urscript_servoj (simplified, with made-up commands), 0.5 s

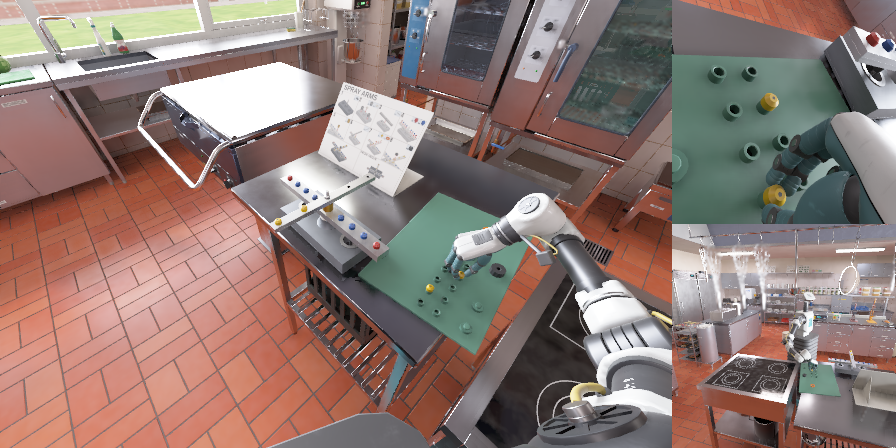R joints 14 56 59 -89 90 82, 388 -468 33, 0 0 -100, 33 94 0, 13, tips 15 32 124, 24 60 126, 6 60 126, -10 40 66, -22 39 59. Torso joints 435. Base. Head -17 44. Camera 71 -31 622, 69 -21 -69, -29 -96 0
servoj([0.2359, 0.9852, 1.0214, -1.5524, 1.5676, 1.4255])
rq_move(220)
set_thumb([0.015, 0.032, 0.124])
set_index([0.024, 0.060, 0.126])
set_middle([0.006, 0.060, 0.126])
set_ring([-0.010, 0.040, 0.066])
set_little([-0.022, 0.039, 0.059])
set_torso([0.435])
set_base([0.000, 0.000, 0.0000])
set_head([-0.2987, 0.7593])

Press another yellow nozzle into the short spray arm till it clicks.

servoj([0.2339, 0.9966, 1.0358, -1.5424, 1.5718, 1.4391])
rq_move(255)
set_thumb([0.018, 0.055, 0.115])
set_index([0.022, 0.048, 0.122])
set_middle([0.005, 0.049, 0.121])
set_ring([-0.010, 0.040, 0.063])
set_little([-0.021, 0.039, 0.056])
set_base([0.000, 0.000, -0.0003])
set_head([-0.2976, 0.7585])
